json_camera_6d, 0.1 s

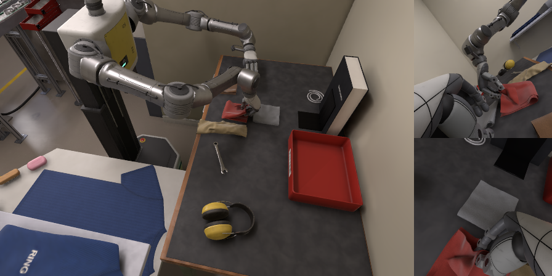R 185 -148 1210, -43 29 85, 85 45 28, 0, tips 18 46 133, 25 59 135, 7 60 135, -11 55 131. L 224 -322 1290, 4 95 31, -4 -31 95, 29, tips 15 -28 134, 24 -73 135, 7 -73 135, -11 -74 131. Base. Camera 1820, -1 -62 -78
{"right": {"position": [0.185, -0.148, 1.210], "rotation": [0.303, -0.843, 0.445, 0.849, 0.451, 0.276], "gripper": 0.000, "thumb": [0.018, 0.046, 0.133], "index": [0.025, 0.059, 0.135], "middle": [0.007, 0.060, 0.135], "ring": [-0.011, 0.055, 0.131]}, "left": {"position": [0.224, -0.322, 1.290], "rotation": [-0.998, 0.050, -0.024, -0.038, -0.313, 0.949], "gripper": 0.029, "thumb": [0.015, -0.028, 0.134], "index": [0.024, -0.073, 0.135], "middle": [0.007, -0.073, 0.135], "ring": [-0.011, -0.074, 0.131]}, "base": [0.000, 0.000, 0.000]}

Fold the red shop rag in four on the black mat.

{"right": {"position": [0.186, -0.147, 1.211], "rotation": [0.316, -0.834, 0.453, 0.832, 0.473, 0.291], "gripper": 0.000, "thumb": [0.020, 0.067, 0.124], "index": [0.023, 0.046, 0.130], "middle": [0.006, 0.052, 0.131], "ring": [-0.011, 0.055, 0.131]}, "left": {"position": [0.224, -0.322, 1.290], "rotation": [-0.998, 0.050, -0.024, -0.038, -0.313, 0.949], "gripper": 0.029, "thumb": [0.015, -0.028, 0.134], "index": [0.024, -0.073, 0.135], "middle": [0.007, -0.073, 0.135], "ring": [-0.011, -0.074, 0.131]}, "base": [0.000, 0.000, 0.000]}
